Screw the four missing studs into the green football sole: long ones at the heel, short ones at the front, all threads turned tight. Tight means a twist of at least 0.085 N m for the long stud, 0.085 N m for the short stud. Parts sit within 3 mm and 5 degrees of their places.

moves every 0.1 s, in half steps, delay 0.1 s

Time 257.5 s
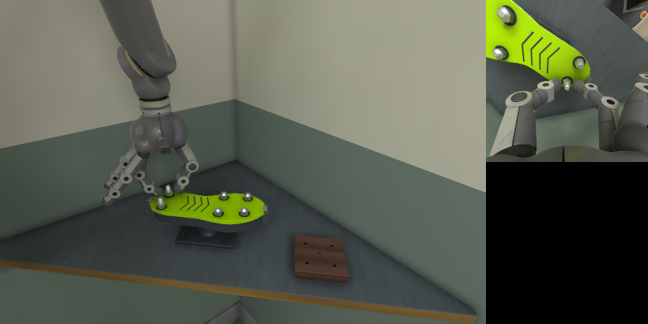C527 R456590390500600500404500471017t500478676i530623658m500519678r470624657e448440334

R500500500500510500500t500505500m500495500
R500500500500518500500t500505500m500499500
R500500500500538500500t500501500m500497499
R500502500500562500500t500503499i500495504m500494498r500495504e474498512
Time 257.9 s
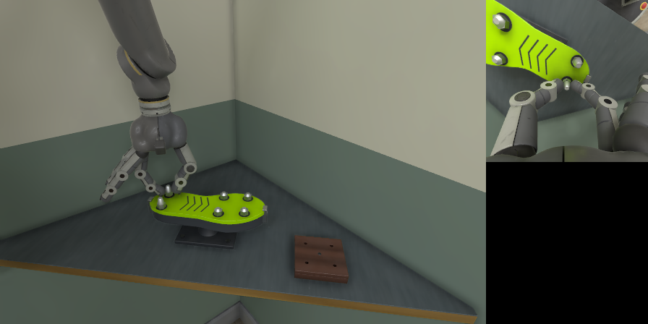C527 R456590390500600500401500488012t500481676i530625657m500517678r470624657e446440335

R500502500500584500500i500493506r500493506
R500500500500600500500t500504498i500492506m500493498r500492506
R500500500500604500500i500493506r500492506
R500502500500606500500i500493505r500493505
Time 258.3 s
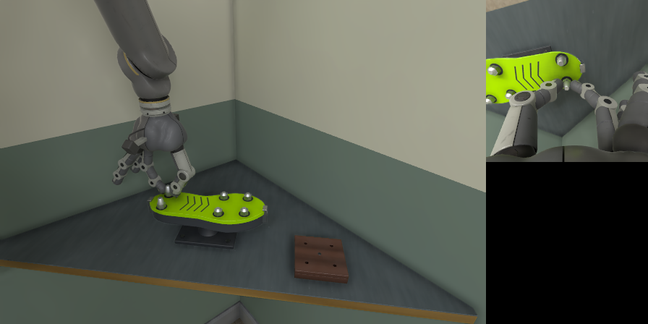C527 R456590391500600500418500557011t500481676i530616664m500516678r470615664e439439338

R500500500500606500500i500493505r500493505
R499500498500606500500e458500517
R499500498500606500500i500496502
R499500498500606500500
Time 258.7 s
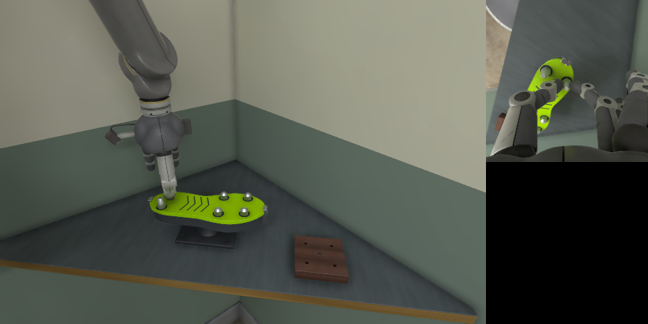C527 R456590391500600500487500599011t500481676i530609668m500516678r470609669e430439342

R499500498500606500500
R499500498500606500500
R499502498500606500500
R497500500500606500500e452512519
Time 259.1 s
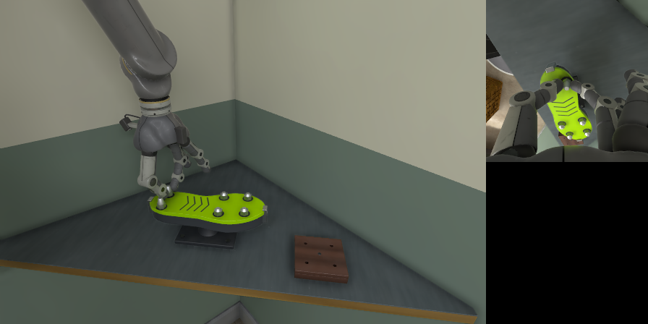C527 R456590390500600500565500576011t500481676i530608669m500516678r470609669e422440345

R497500500500604500500
R497500500500604500500
R499500498500606500500
R499502498500606500500
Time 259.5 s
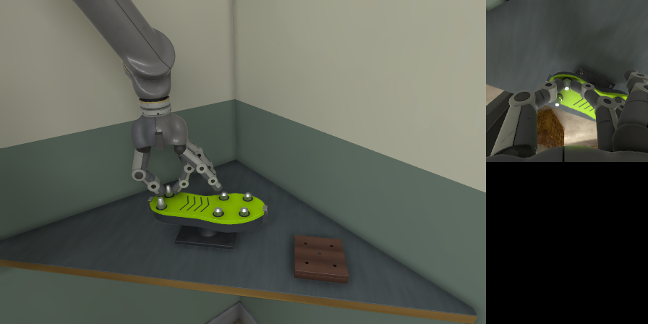C527 R456590390500600500600500504011t500481676i530608669m500516678r470609669e411443349

R498502501500606500500
R498500501500606500500e444526519
R498500501500606500500
R498500501500606500500
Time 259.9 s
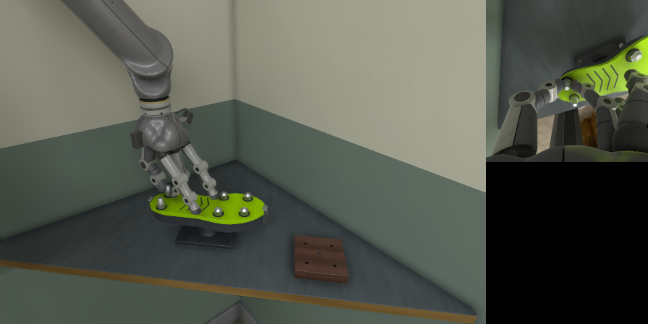C527 R456590390500600500570500429011t500482675i530608669m500516679r470609669e400449353

R500498500500606500500
R500496500500604500500i500500501r500499500
R498496501500606500500t500503499
R498498501500598500500
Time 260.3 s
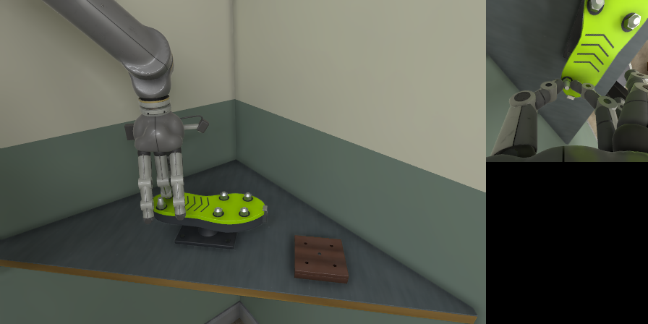C527 R456590390500600500495500400010t500482675i530609669m500516679r470607669e389456356

R498500501500560500500
hold
R500500500500502500500
hold
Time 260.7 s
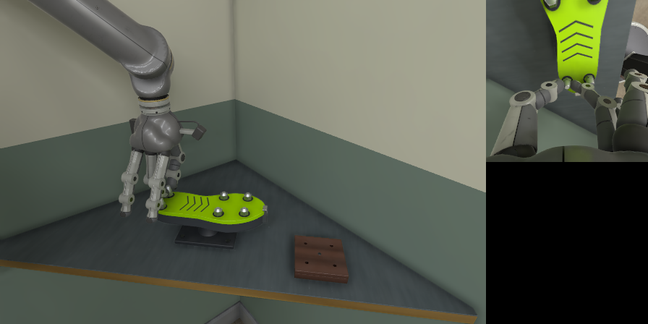C527 R456590390500600500468500405010t500482675i530608670m500516678r470608669e386459358

hold
R500496500500494500500t500501500m500495498
R500492500500490500500m500498499
R500492500500478500500t500499500m500501500e504490495
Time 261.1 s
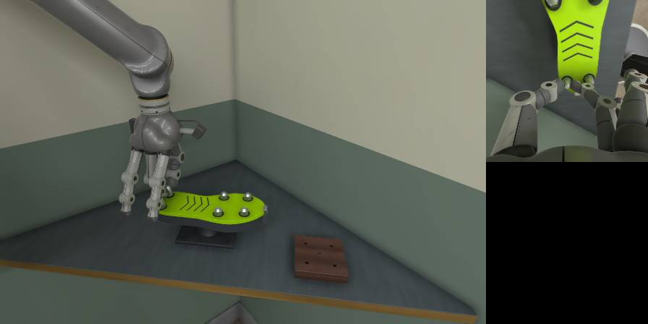C527 R456589390500600500472500404010t500482676i530608670m500516678r470608669e386458357

R500492500500464500500t500498500m500503500e511486494
R502496499500446500500t500496500m500504500
R502500499500428500500t500494500i500502499m500506500r500502499
R500504497500412500500i500509494r500509494
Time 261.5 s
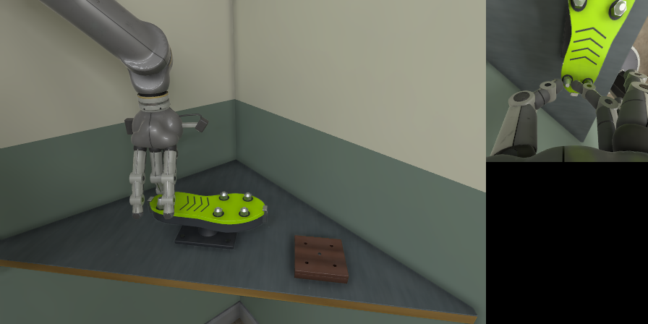C527 R456588390500600500512500401017t500479676i530609669m500520678r470608669e391454355

R499504498500400500500i500512491r500512492
R500504500500394500500i500510492r500511492
R500504500500394500500i500508493r500508494
R502504499500396500500r500505496
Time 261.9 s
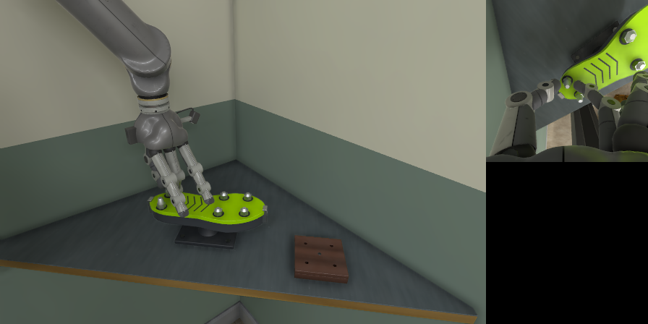C527 R456589390500600500580500440023t500476676i530621660m500523679r470621660e402447352

R502504499500394500500i500503497r500503497
R500504500498394501500e545486486
R500502500498396501500i500501499r500502498
R500500500500396500500r500505496
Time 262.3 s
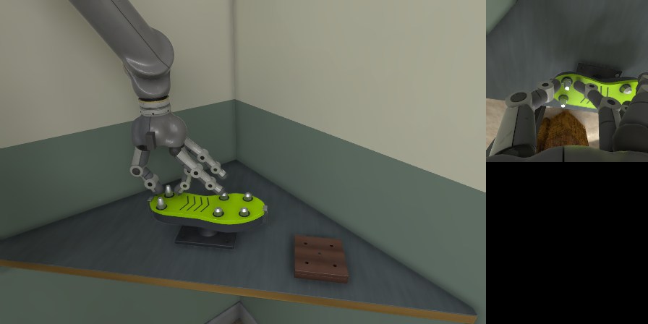C527 R456590390500600500598500518023t500476676i530624657m500523679r470621660e413443348

R502498499501396502500
R502496499501394502500r500502498
R500494500500394500500
R500496500500396500500e532492486
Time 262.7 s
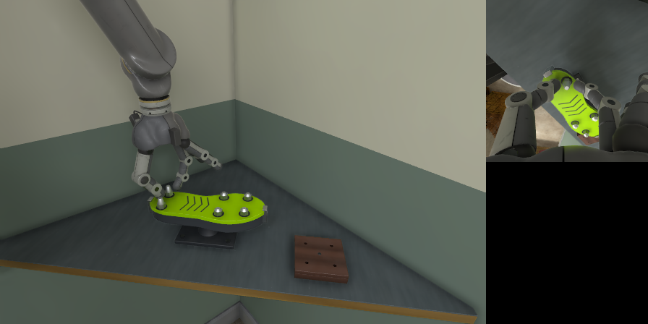C527 R456589390500600500553500585023t500476676i530624657m500523679r470625657e423439344

R500498500500396500500
R500500500500396500500
R500502500500396500500
R500504500500394500500
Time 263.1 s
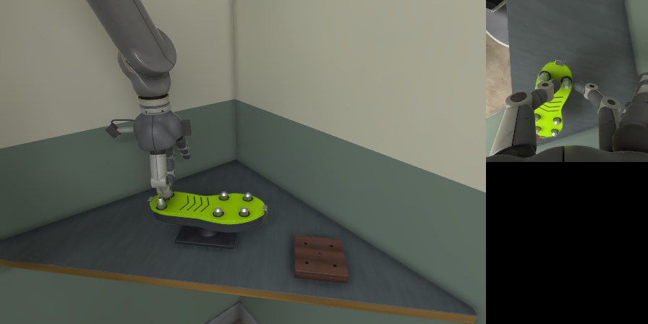C527 R456590391500600500474500597023t500476676i530624657m500523679r470625657e431438341

R500504500500396500500
R500504500500396500500
R502502499500396500500
R500500500500394500500e532502489
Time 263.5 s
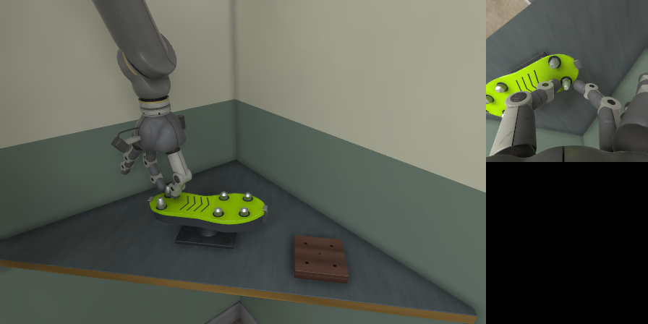C527 R456590391500600500412500547023t500476676i530624657m500523679r470625657e440439338

R499500498500396500500
R499500498500396500500
R502500499500402500500
R500500500500440500500
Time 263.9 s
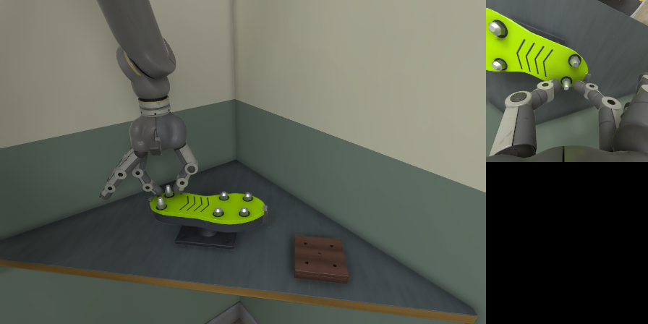C527 R456590390500600500405500469023t500476676i530624657m500523679r470625657e448440334

hold
hold
hold
Rt500503500m500495499
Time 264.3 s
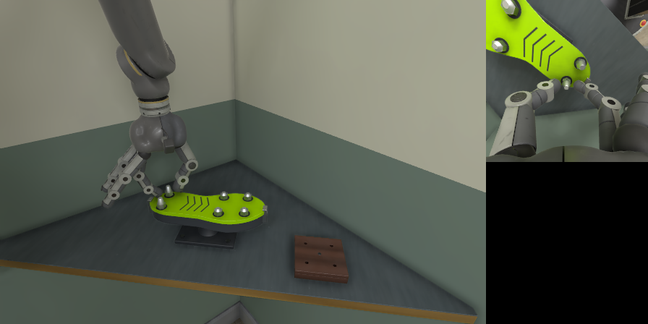C527 R456590390500600500408500461023t500476676i530624657m500523679r470625657e448440334

R500500500500504500500t500504500m500494499
R500500500500510500500m500494500
R500500500500518500500t500504500m500495500
R500500500500540500500t500504500m500495500
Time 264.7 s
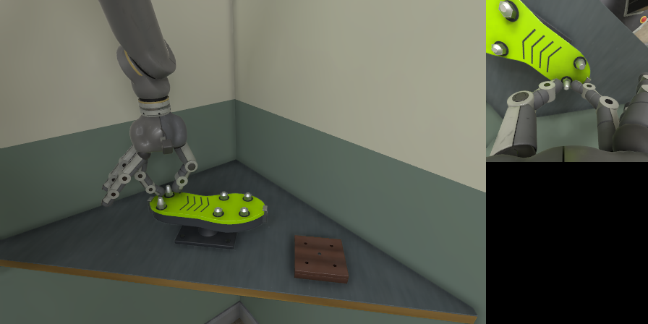C527 R456590391500600500405500469013t500480676i530624657m500517678r470625657e448440335

R500500500500562500500t500504500m500499500
R500500500500580500500t500501499i500499501m500496498r500498502
R500500500500594500500t500502499i500494505m500494498r500494505
R500500500500600500500t500503499i500493506m500493498r500493506e460498517
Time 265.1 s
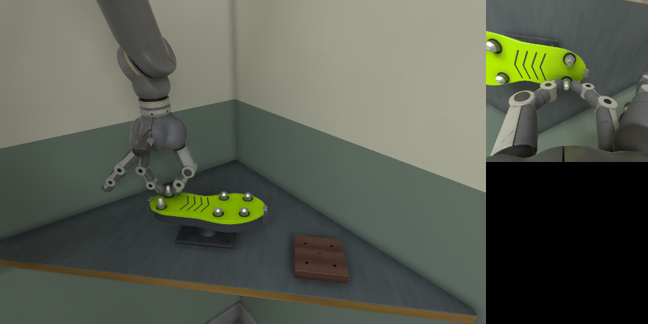C527 R456590391500600500404500528012t500480676i530623658m500516678r470623659e442439337

R500500500500600500500t500504499i500492506r500493506
R500500497500600500500i500492506r500493505
R500500497500600500500i500492505m500495498r500495503
R499500498498600501500
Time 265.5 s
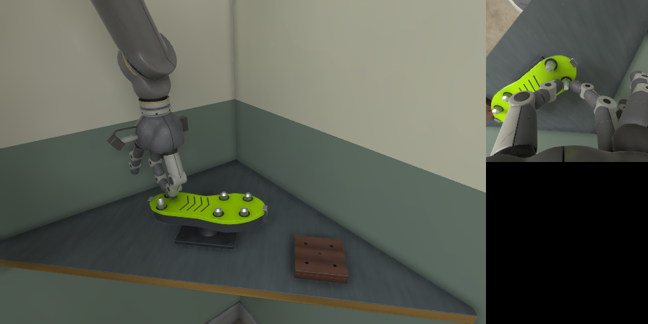C527 R456590391500600500452500588011t500481676i530613666m500515678r470613666e434439340

R499500498498600501500i500496503r500495503
R499500498500598500500e458504517
R499500498500598500500
R499500498500600500500
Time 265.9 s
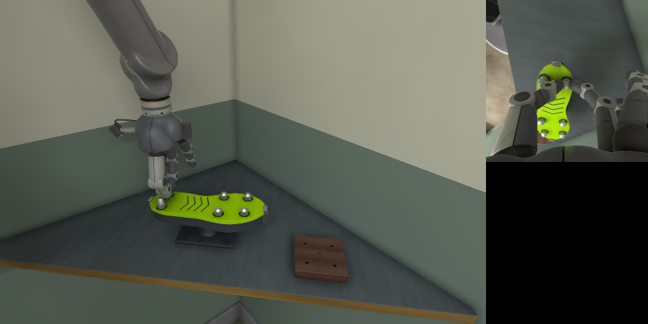C527 R456590391500600500527500596011t500481676i530609669m500515678r470609668e426440344

R499502498500600500500
R497500500500598500500
R497500500500598500500
R497502500500600500500
